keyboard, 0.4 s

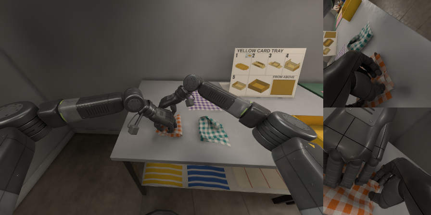R 25 415 401, -1 100 0, -99 -1 12, 23, tips 15 28 125, 21 67 126, 3 66 125, -13 67 123, -29 70 110. L 13 417 312, 5 98 21, -99 3 12, 20, tips 15 -29 124, 21 -63 125, 4 -66 125, -13 -65 122, -28 -68 110. Base. Head 3 32. Camera 1274, -1 66 75, 100 1 0

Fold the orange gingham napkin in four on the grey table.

R> z15 thumb 0 1 0 index 0 0 -1 middle 0 3 0 ring 1 3 0 little 0 2 0 L> a4 z19 index 0 -7 -1 middle 0 1 0 ring 1 -4 -1 little 1 -4 -1
